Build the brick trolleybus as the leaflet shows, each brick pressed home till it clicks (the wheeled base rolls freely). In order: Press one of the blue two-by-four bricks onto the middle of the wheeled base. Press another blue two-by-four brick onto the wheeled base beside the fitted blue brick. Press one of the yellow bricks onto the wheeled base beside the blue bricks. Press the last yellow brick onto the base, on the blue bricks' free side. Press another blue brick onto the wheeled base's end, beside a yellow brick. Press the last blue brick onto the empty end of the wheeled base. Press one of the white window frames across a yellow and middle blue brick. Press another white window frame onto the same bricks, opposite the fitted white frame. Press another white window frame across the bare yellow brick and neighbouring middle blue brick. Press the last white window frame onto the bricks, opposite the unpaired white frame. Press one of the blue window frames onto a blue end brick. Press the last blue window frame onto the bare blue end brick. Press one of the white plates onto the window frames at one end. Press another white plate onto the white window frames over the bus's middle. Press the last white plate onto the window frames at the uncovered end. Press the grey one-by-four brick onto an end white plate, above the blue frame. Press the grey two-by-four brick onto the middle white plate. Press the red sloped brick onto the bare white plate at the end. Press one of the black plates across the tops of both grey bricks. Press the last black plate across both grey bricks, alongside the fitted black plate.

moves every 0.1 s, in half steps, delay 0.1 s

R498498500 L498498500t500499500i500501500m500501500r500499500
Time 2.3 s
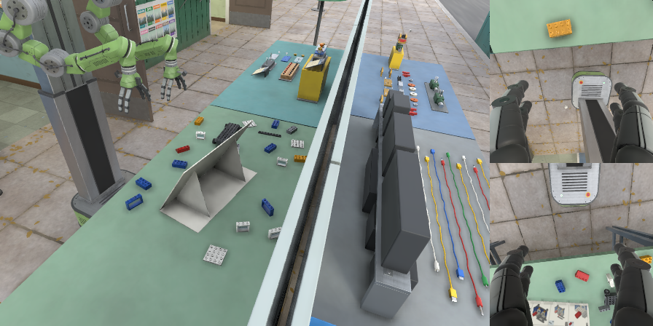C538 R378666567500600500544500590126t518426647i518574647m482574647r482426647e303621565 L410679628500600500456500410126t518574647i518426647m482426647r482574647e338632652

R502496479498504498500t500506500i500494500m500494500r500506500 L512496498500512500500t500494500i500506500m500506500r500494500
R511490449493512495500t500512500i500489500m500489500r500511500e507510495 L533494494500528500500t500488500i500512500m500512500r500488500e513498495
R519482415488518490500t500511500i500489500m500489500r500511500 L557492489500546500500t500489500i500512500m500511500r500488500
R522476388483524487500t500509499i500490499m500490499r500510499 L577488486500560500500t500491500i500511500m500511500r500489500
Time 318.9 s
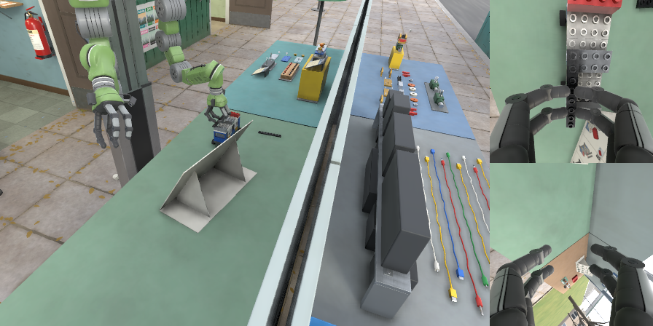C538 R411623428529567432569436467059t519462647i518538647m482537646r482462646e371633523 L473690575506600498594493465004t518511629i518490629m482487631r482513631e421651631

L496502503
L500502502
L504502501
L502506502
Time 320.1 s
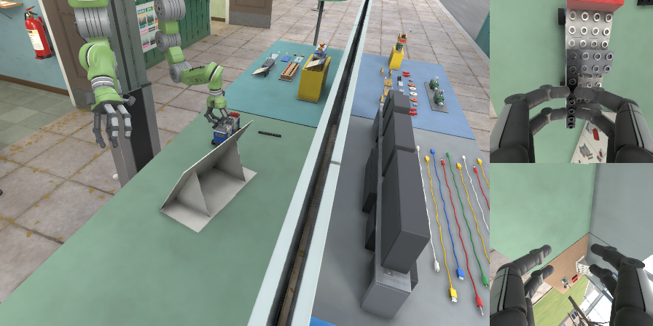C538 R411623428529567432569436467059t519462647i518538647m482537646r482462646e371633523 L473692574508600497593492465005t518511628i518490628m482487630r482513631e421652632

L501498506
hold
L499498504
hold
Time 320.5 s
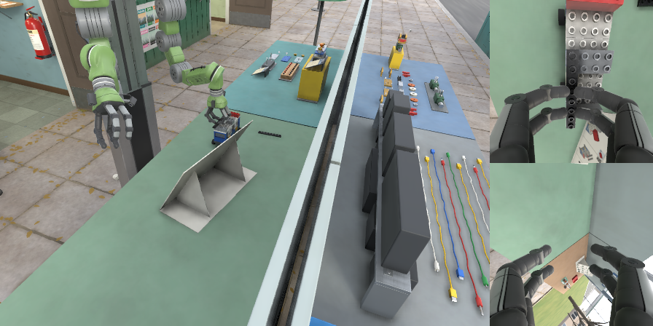C538 R411623428529567432570436467059t519462647i518538647m482537646r482462646e371633523 L473691574507600498593493465005t518510629i518490629m482487630r482513631e421652631

L498498502
hold
hold
hold
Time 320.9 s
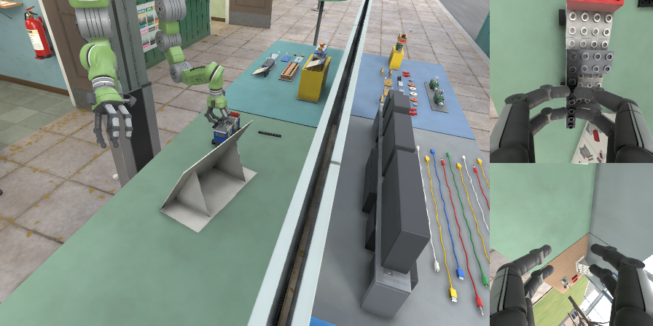C538 R411623428529567432569436467059t519462647i518538647m482537646r482462646e371633523 L473691575507600498593493465005t518511629i518490629m482487630r482513631e421652632

hold
L498502502497500494500
L498508502496500489500
L498514502
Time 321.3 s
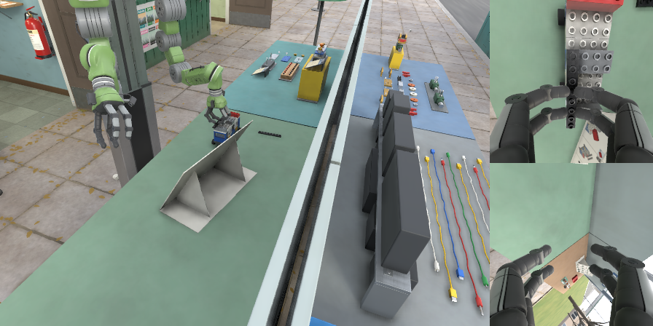C538 R411623428529567432569436467059t519462647i518538647m482537646r482462646e371633523 L473691574509599497593490465005t518511629i518490629m482487630r482513631e420652632

L499518504
L501522504
L501526504
hold
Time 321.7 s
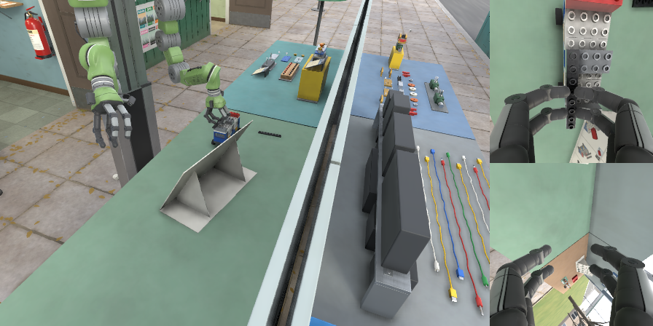C538 R410623428529567432569436467059t519462647i518538647m482537646r482462646e371633523 L473692574513599495593487465005t518511628i518490628m482487629r482513631e419653633

L501524506
L501512508
L501502508
L499500504
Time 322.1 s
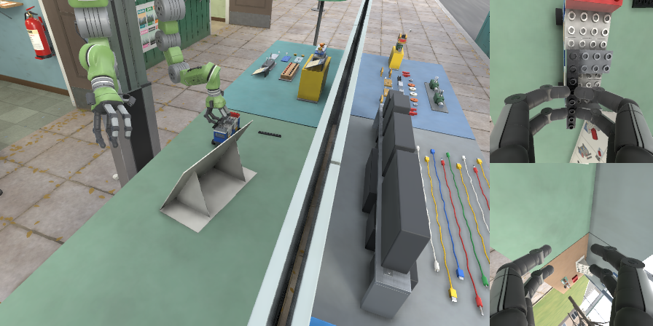C538 R411623428529567432569436467059t519462647i518538647m482537646r482462646e371633523 L473692574512599496593487465005t518511628i518490628m482487629r482513631e419653633

L498500502
hold
hold
hold
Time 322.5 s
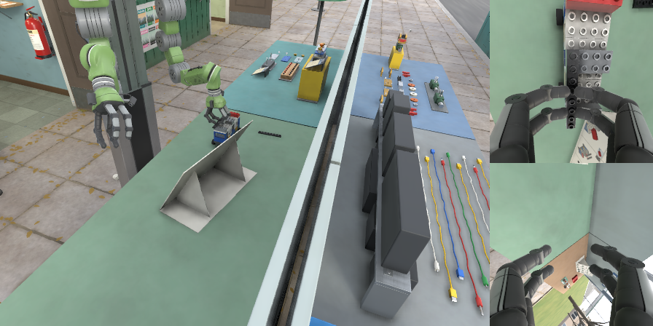C538 R411623428529567432569436467059t519462647i518538647m482537646r482462646e371633523 L473691574512599496593488465005t518511629i518490629m482487630r482513631e419653633

hold
hold
hold
Lt500495497i500509495m500511494r500488493
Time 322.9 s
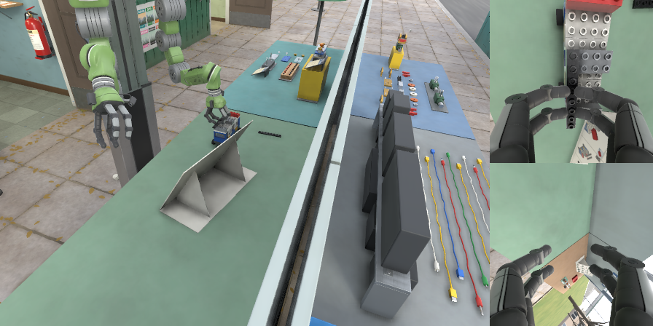C538 R411623428529567432569436467059t519462647i518538647m482537646r482462646e371633523 L473691574512599496593488465005t518511629i518490629m482487630r482513631e419653633

Lt500499499i500503499m500504499r500496498
Lt500501500i500499500m500499500r500501500
Lt500502500
Lt500502500i500497500m500497500r500502500
Lt500502500m500498500r500502500
Li500497501r500502500
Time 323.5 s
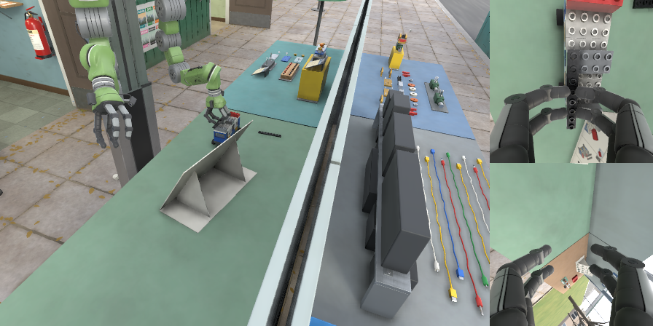C538 R411623428529567432569436467059t519462647i518538647m482537646r482462646e371633523 L473692574512599496593488465008t518513629i518490628m482486630r482515631e419653633

hold
L500492502i500498501
L500466502i500498501
L505444505500496500500t500501501i500498501
L531442514498478502500i500498501
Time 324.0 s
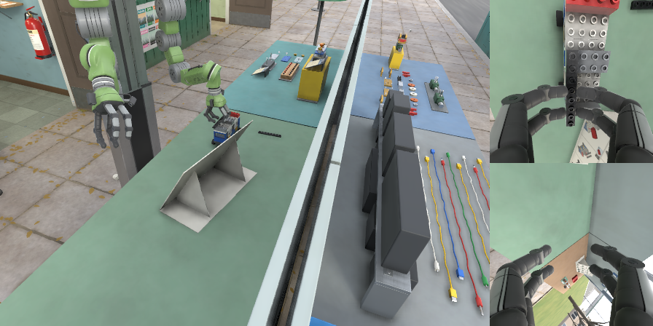C538 R411623428529567432569436467059t519462647i518538647m482537646r482462646e371633523 L473688574512599496593488465011t518514629i518487629m482485630r482516631e419652633

L561456523497458505500t500504501i500495501m500496500r500503499
L583486529495444505500t500504501i500495501m500496501
L594512533495438505500
L596524535495436507500
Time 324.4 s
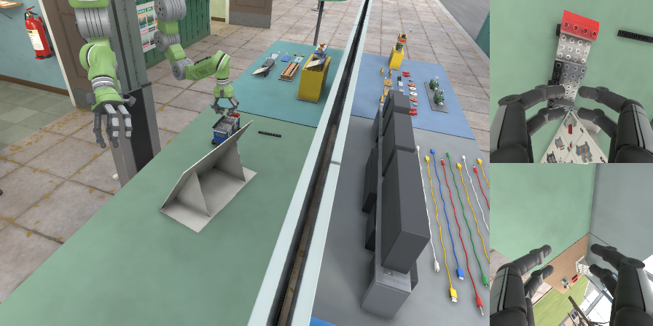C538 R411623428529567432569436467059t519462647i518538647m482537646r482462646e371633523 L485680578510599497599490492018t518517630i518483630m482483630r482518631e426646629

L596526533497436505500m500499500
L594528533497434505500
L594528535496434503500
L594528535498436502500
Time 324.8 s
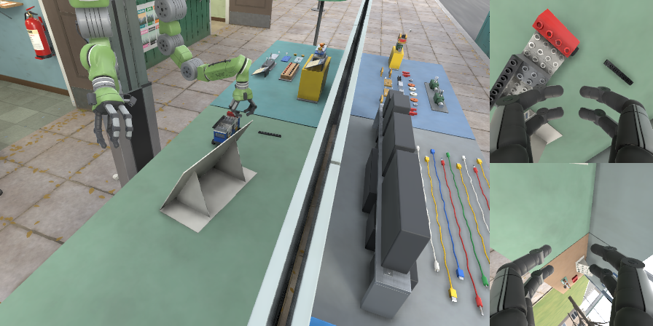C538 R411623428529567432569436467059t519462647i518538647m482537646r482462646e371633523 L506686585505600498592496539021t518519630i518481630m482481631r482519630e439644625

L594528533498436502500
L596528533498434502500
L593528531500436502500
L583532529500442502500
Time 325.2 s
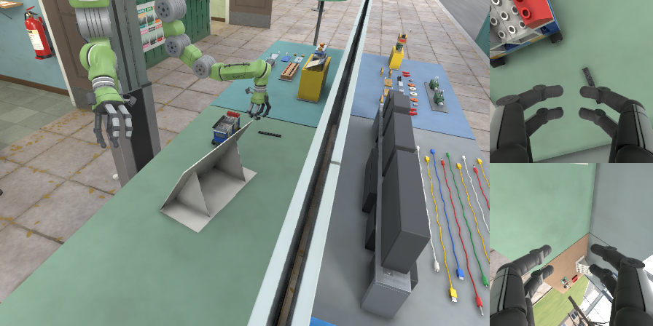C538 R411623428529567432569436467059t519462647i518538647m482537646r482462646e371633523 L526692592502600499563500578021t518519630i518481630m482481631r482519630e454639623

L570536526500452502500
R496498503 L546536518500468500500
L526532509502482498500
L509520504501492496500
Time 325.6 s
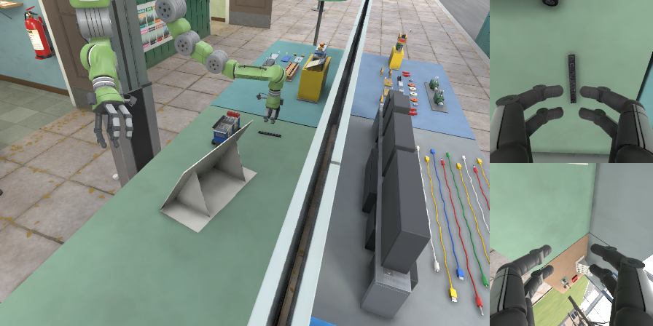C538 R411623428529567432570436467059t519462647i518538647m482537646r482462646e371633523 L542701598499600500530501595021t518519630i518481630m482481631r482519630e470631622

hold
hold
L498498498500500500500
hold
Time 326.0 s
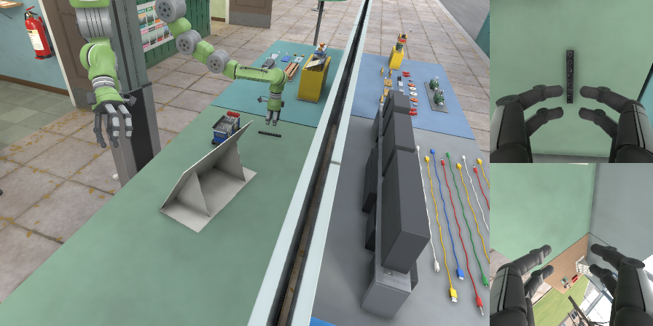C538 R411623428529567432569436467059t519462647i518538647m482537646r482462646e371633523 L543702598500600500528500596021t518519630i518481630m482481631r482519630e469632622

hold
hold
hold
hold
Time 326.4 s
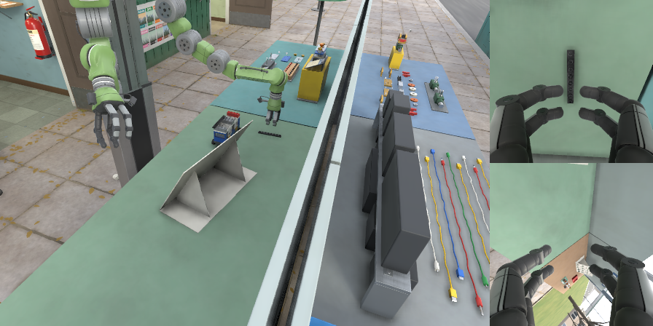C538 R411623428529567432570436467059t519462647i518538647m482537646r482462646e371633523 L543702598500600500528500596021t518519630i518481630m482481631r482519630e470631622

L496498501
hold
hold
L498504500
L498530500
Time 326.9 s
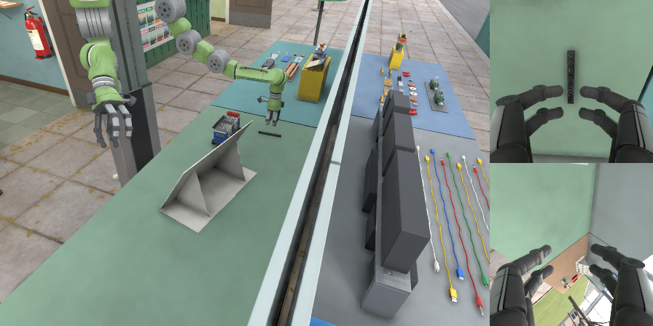C538 R411623428529567432569436467059t519462647i518538647m482537646r482462646e371633523 L543702598500600500528500596021t518519630i518481630m482481631r482519630e470632622

L498558500
L498572500498498500500
L500566500
L498546500500498498500
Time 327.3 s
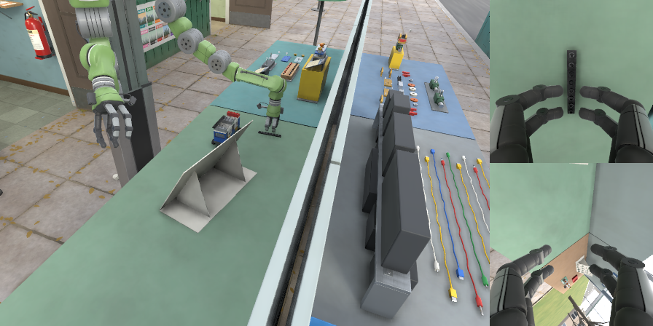C538 R411623428529567432569436467059t519462647i518538647m482537646r482462646e371633523 L543713598499600500527500596021t518519630i518481630m482481631r482519630e472632621

L498522500
hold
hold
L496498503
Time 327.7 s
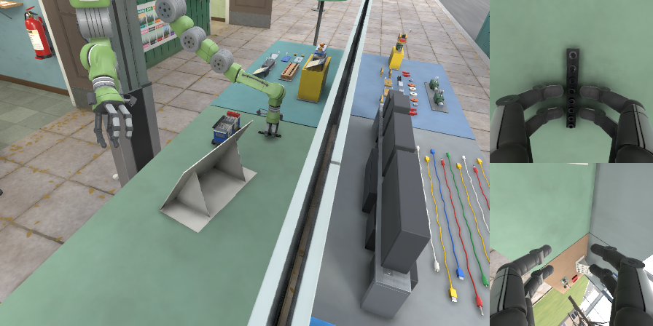C538 R411623428529567432569436467059t519462647i518538647m482537646r482462646e371633523 L543720597500600500527500596021t518519630i518481630m482481631r482519630e474630621

Lt500497500i500502500m500503500r500497500
Lt500495500i500504500m500505500r500495500
Li500504500m500505500
Lt500497500i500504500m500505500r500495500
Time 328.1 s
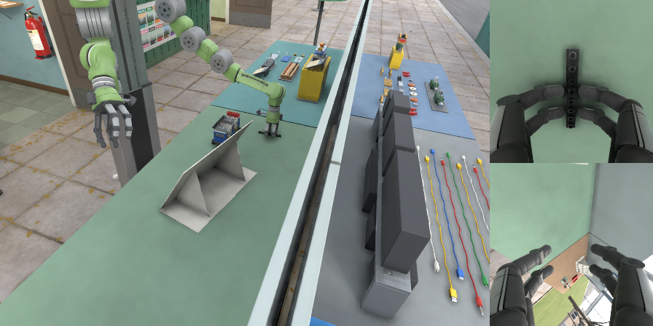C538 R411623428529567432569436467059t519462647i518538647m482537646r482462646e371633523 L543720598500600500527500596017t518516630i518483630m482483631r482517631e474631621

Lt500497500i500504500m500505500r500495500
Li500504500m500505500r500495500
Lt500502500i500505500m500501500r500500499
Lt500499498i500503498m500504497r500496497
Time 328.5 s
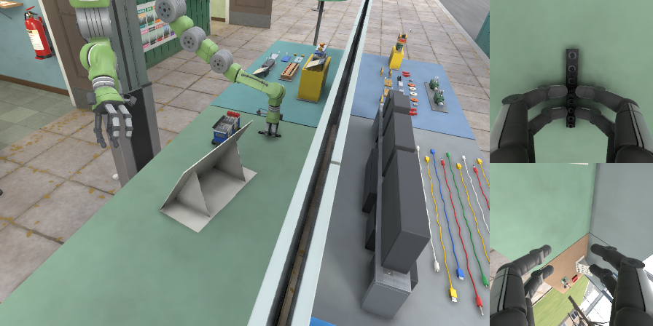C538 R411623428529567432569436467059t519462647i518538647m482537646r482462646e371633523 L543720597500600500527500596010t518513631i518487631m482487631r482513631e474631621

Lt500495496i500508495m500510494r500490494
Lt500490494i500512492m500515491r500484491
Li500514491m500516490r500483490
L498490500
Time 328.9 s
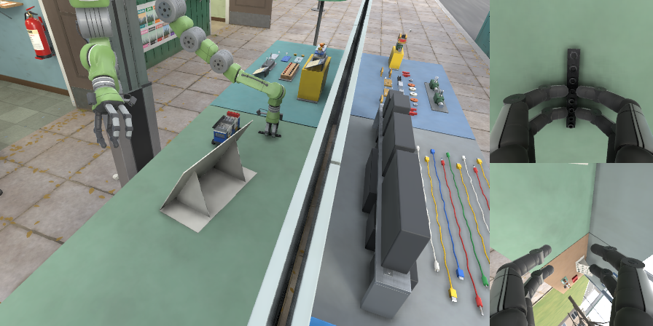C538 R411623428529567432569436467059t519462647i518538647m482537646r482462646e371633523 L543720597500600500527500596010t518514630i518488630m482488631r482514631e474631621

L496480501
L496460501
L496444503
L498440502
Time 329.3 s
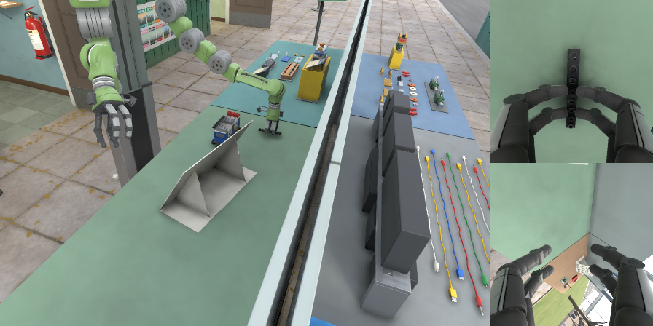C538 R411623428529567432569436467059t519462647i518538647m482537646r482462646e371633523 L543714597500600500527500596010t518514630i518488630m482488631r482514631e472632621

L498448502
L498468500
hold
hold
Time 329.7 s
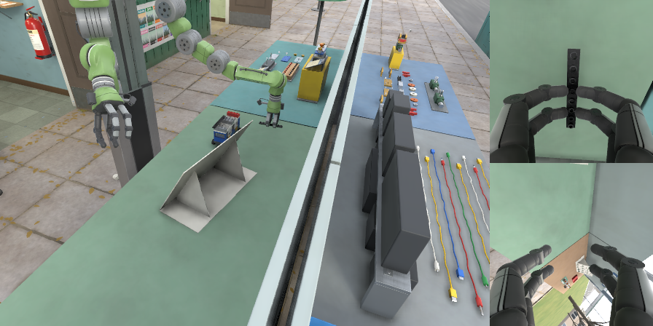C538 R411623428529567432569436467059t519462647i518538647m482537646r482462646e371633523 L543705597500600500527500596010t518514630i518488630m482488631r482514631e470632622

hold
L487474494500492500500
L473448485500480500500
L449442467500458500500
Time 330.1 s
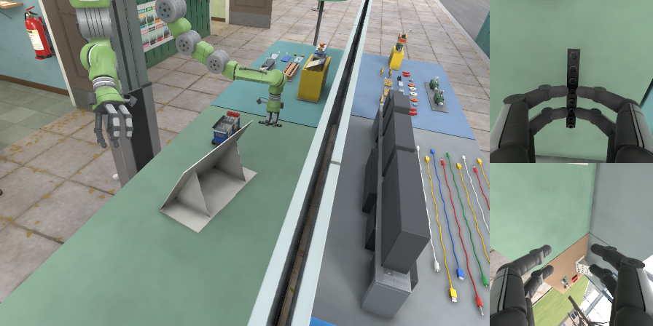C538 R411623428529567432570436467059t519462647i518538647m482537646r482462646e371633523 L540700596500600500520500598010t518514630i518488630m482488631r482514631e467632622

L424450453500438502500
L409460448500428502500
L405466449500426502500
L401470451500424502500e440510495
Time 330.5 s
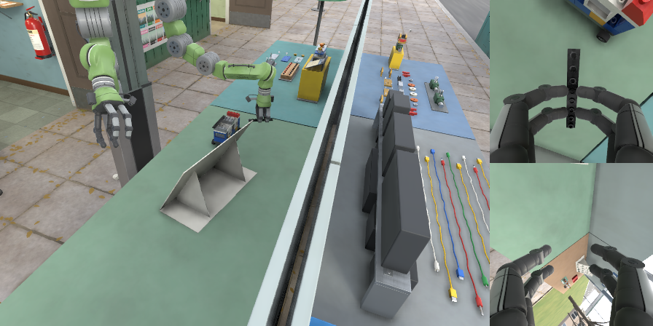C538 R411623428529567432569436467059t519462647i518538647m482537646r482462646e371633523 L525692586501600500477500597010t518514630i518488630m482488631r482514631e457634620

L400470458500426502500
L398472464500424502500
L397472471499426504500
L402478478499430504500
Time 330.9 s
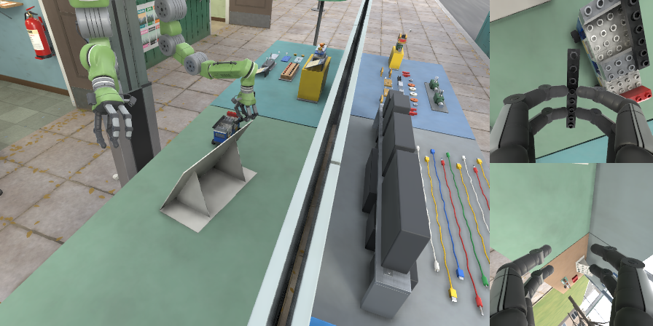C538 R411623428529567432569436467059t519462647i518538647m482537646r482462646e371633523 L504686577500600500430500571010t518514630i518488630m482488631r482514631e442635621

L412488484500438502500
L435506490500454502500
L458518496500470502500
L480516500500486502500
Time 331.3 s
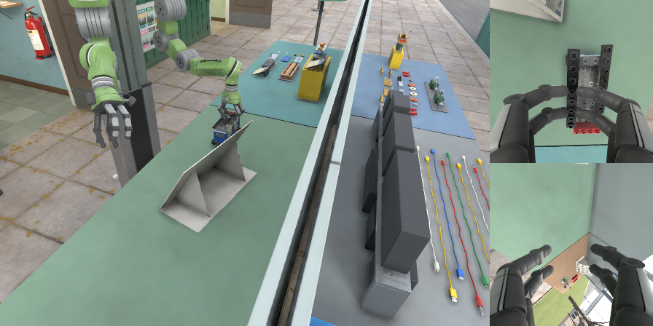C538 R411623428529567432569436467059t519462647i518538647m482537646r482462646e371633523 L487685574500600500407500538010t518514630i518488630m482488631r482514631e431633624

hold
L500500502498500502500
hold
L498498502500500500500
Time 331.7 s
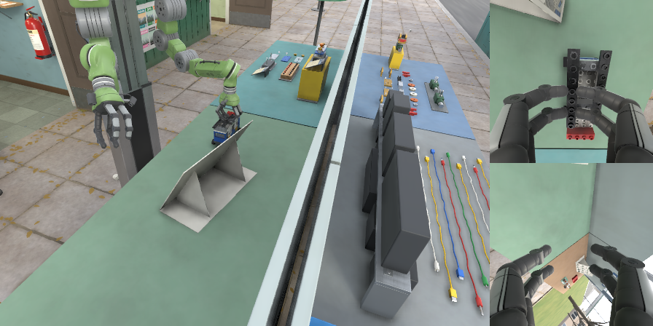C538 R411623428529567432569436467059t519462647i518538647m482537646r482462646e371633523 L486687574499600500406499534010t518514630i518488630m482488631r482514631e430634625

hold
L498500502
L498510502
L498518502
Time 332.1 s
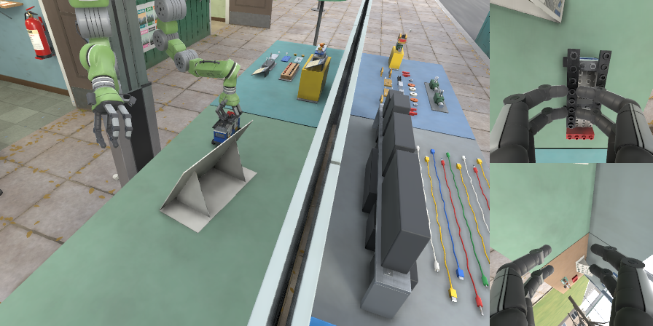C538 R411623428529567432569436467059t519462647i518538647m482537646r482462646e371633523 L486687574499600500406499534010t518514630i518488630m482488631r482514631e430634625

L498516502500500498500
L499510504
L498506502
L498504502500500500500
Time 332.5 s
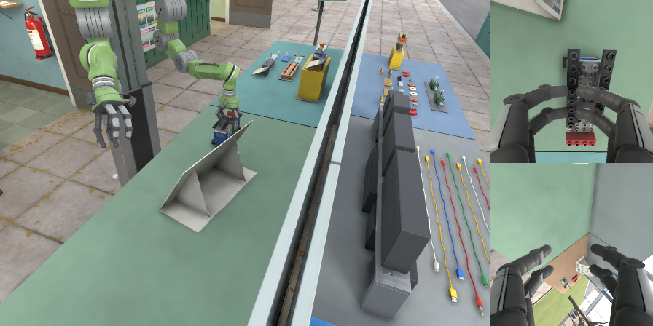C538 R411623428529567432569436467059t519462647i518538647m482537646r482462646e371633523 L486690574499600500406499534010t518514630i518488630m482488631r482514631e429635626

L498502502
L497504505
L498504502
L502506502
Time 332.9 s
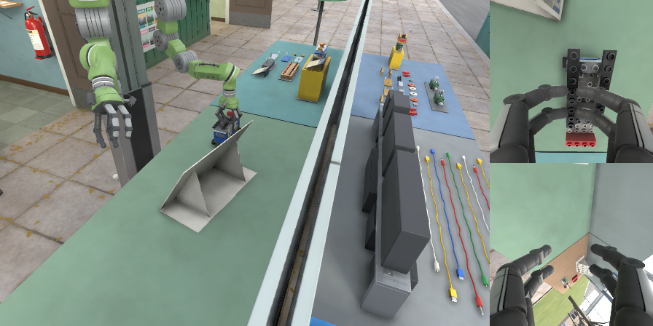C538 R411623428529567432569436467059t519462647i518538647m482537646r482462646e371633523 L486690574500600500406499534010t518514630i518488630m482488631r482514631e429635625

L502510502
L499514504m500515491
L497516505
L497518505
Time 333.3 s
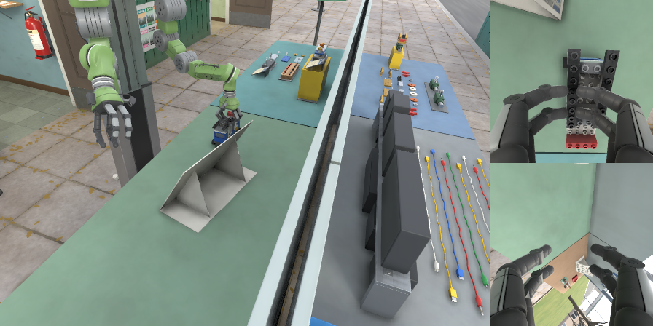C538 R411623428529567432569436467059t519462647i518538647m482537646r482462646e371633523 L486691573500600500406500535010t518514631i518488630m482488630r482514631e430636625

L497522505
L499522504
L499524506
L499522506
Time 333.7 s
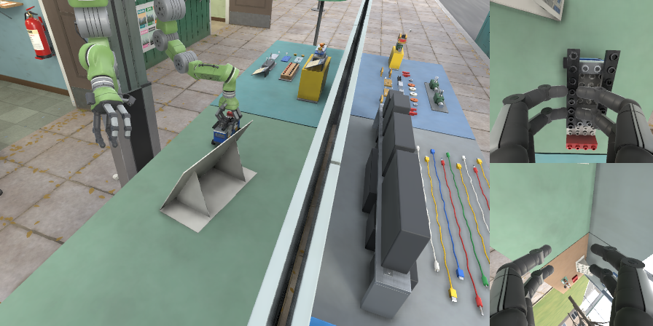C538 R410623428529567432569436467059t519462647i518538647m482537646r482462646e371633523 L486692573500600500406500535010t518514630i518487630m482487630r482514630e430636625

L499512506
L499502506
L499500504
hold
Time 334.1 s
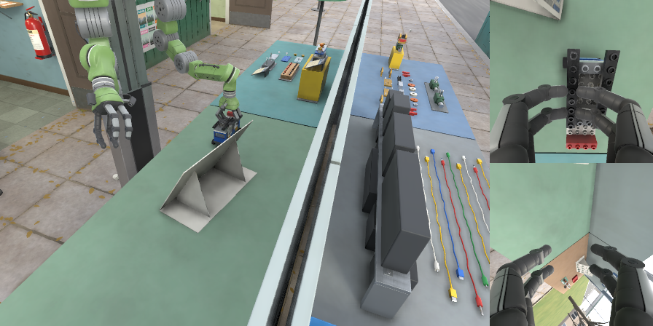C538 R411623428529567432569436467059t519462647i518538647m482537646r482462646e371633523 L486691574499600501406499534010t518514630i518487630m482487630r482514630e430636625

hold
hold
Lt500493496i500511494m500513493r500487493
Lt500498499i500504498m500505498r500495498
Lt500501500i500499500m500499500r500501500
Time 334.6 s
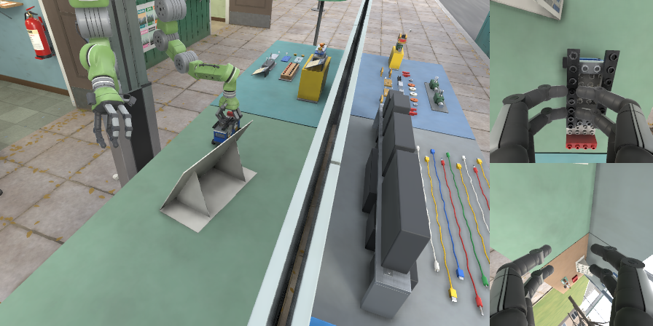C538 R411623428529567432569436467059t519462647i518538647m482537646r482462646e371633523 L486691574499600501406499534010t518514630i518487630m482487631r482513631e430635625

Lt500502500
Li500498500m500498500r500502500
hold
L498494502
L498470502m500499500
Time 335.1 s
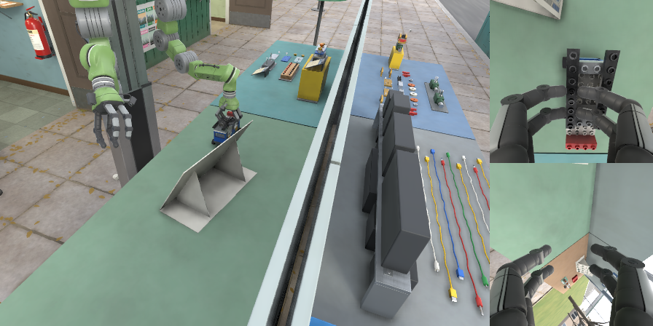C538 R411623428529567432569436467059t519462647i518538647m482537646r482462646e371633523 L486692574499600501406499534014t518515630i518486630m482486630r482515631e429636625

L503440504500500498500i500499500
L522418506497496493500
L545408512493492483500t501503500i500497500m500497500r500503500
L570414515489488476500t501508500i500491500m500491500r500508500
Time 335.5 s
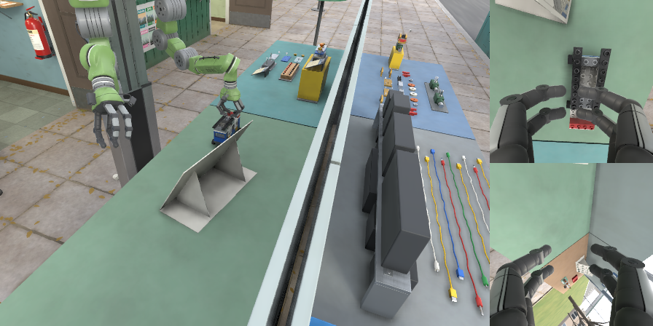C538 R411623428529567432569436467059t519462647i518538647m482537646r482462646e371633523 L489678574504600499405504532015t518516630i518485630m482485631r482515631e430631625

L587422520486486468500t500513502i500486501m500486500r500513500
Re502498500 L596424523483486465500t500515504i500483505m500483504r500517504e519510503
L596422523481484465500t500512505i500487505m500487505r500514505
L592418523479484465500i500492504
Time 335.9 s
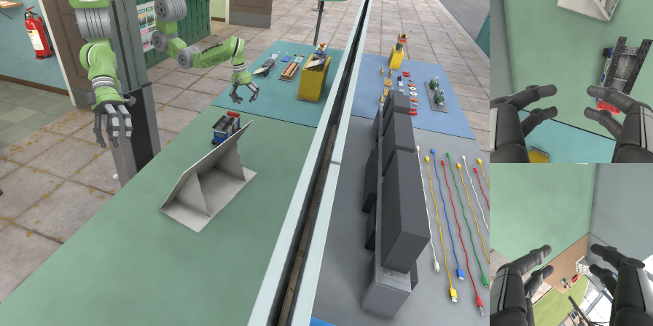C538 R411623428529567432569436467059t519462647i518538647m482537646r482462646e371633523 L509661578527596489407529521045t518531633i518469633m482469633r482530633e433630626

L590412524479486465500t500503502
L588406524479486465500
L584400525477486466500
L576404524478488468500
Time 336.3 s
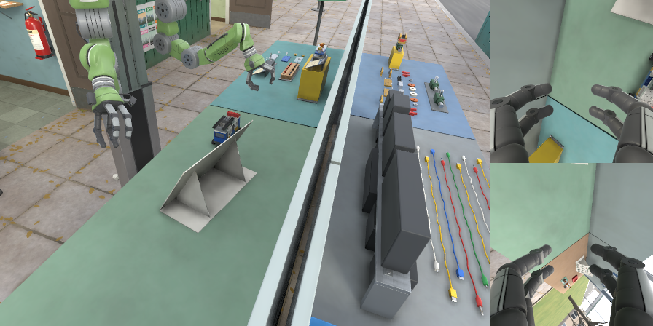C538 R411623428529567432569436467059t519462647i518538647m482537646r482462646e371633523 L529641582551583479415553504055t519535636i518464636m482465636r482536636e439629626

L565412522480490471500
L548430519483492477500
L534448516488494482500
L516472509
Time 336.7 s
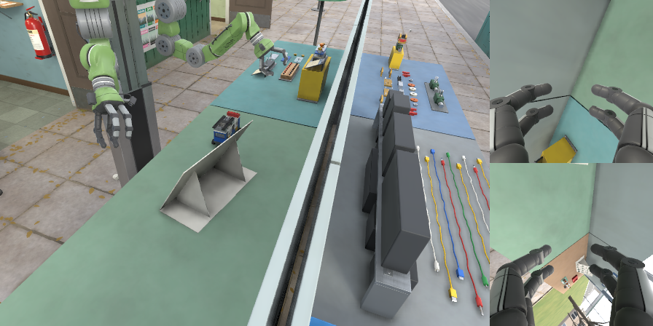C538 R411623428529567432569436467059t519462647i518538647m482537646r482462646e371633523 L543624586567569473427567490055t518536636i518464636m482465636r482536636e444627627

L503490504497500496500
hold
L498500502
hold
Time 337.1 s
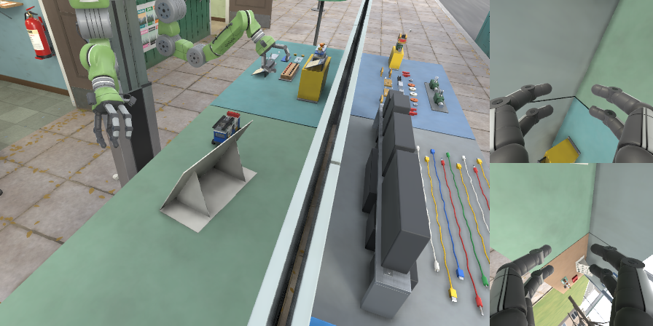C538 R411623428529567432569436467059t519462647i518538647m482537646r482462646e371633523 L544621587569567472429569489055t518536636i518464636m482465636r482536636e445627628

L498500502
L498500502
hold
L498500502
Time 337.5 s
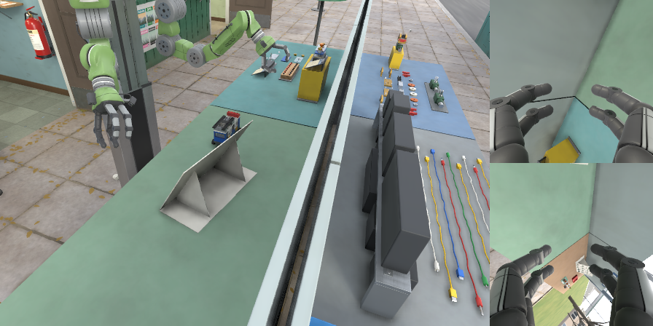C538 R411623428529567432569436467059t519462647i518538647m482537646r482462646e371633523 L544621587569567472429569489055t518536636i518464636m482465636r482536636e445627628

hold
hold
hold
hold
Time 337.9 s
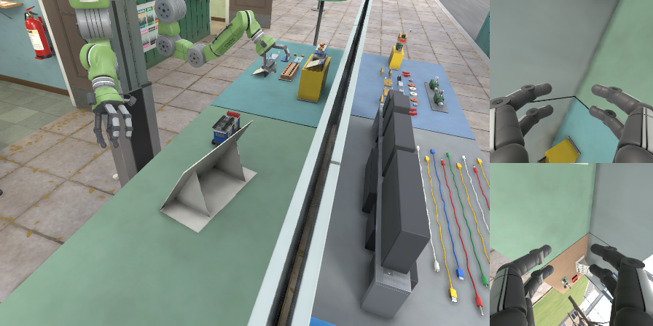C538 R411623428529567432569436467059t519462647i518538647m482537646r482462646e371633523 L544622587569567472429569489055t518536636i518464636m482465636r482536636e445627628

done
